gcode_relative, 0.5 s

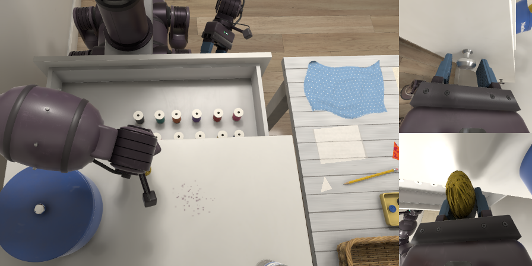R 630 93 199, -24 -13 -96, 46 -89 1, 37. L 283 303 30, 87 -35 -36, 1 -71 71, 52. Camera 804 199 848, -31 6 -95, 5 100 5

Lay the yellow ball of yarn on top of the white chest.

T1 G91 G1 X65.0 Y30.8 Z-35.3 A-0.5 B-0.2 C0.0 S33.4
